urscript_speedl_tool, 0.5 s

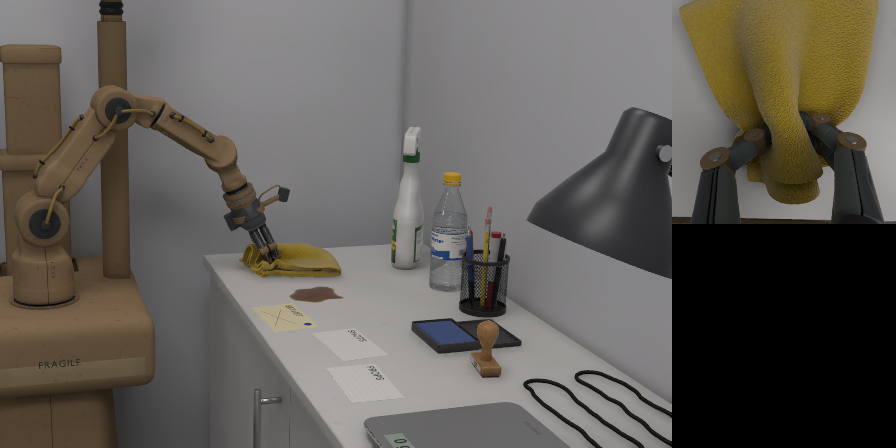R -113 540 1888, 40 91 15, 36 0 -93, 14, tips 0 -12 119, 10 14 121, -10 19 121. Camera 1414, 1 24 97, 100 -3 0

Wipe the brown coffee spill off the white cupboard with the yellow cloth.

speedl(in_tool([0.006, 0.004, -0.011, 0.00, 0.00, 0.00]), a=5)
rq_move(255)
set_thumb([0.000, 0.002, -0.001])
set_index([0.000, -0.004, -0.001])
set_middle([0.000, 0.000, -0.002])
